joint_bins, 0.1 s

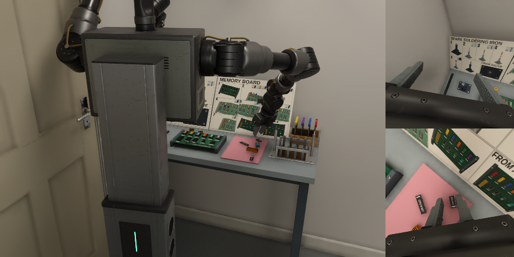R joints 80 48 -120 80 -28 3 -99, 595 -374 57, 30 27 -91, 67 -74 0, 28. L joints 145 -2 -125 121 -73 -4 -166, 553 139 498, 74 31 -60, 5 -91 -41, 110. Torso joints 840. Base. Camera -1029 -364 749, 90 18 -39, 19 -98 -1

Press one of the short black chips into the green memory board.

128 128 128 126 128 129 128 65 128 128 128 128 128 128 128 255 128 128 128 128
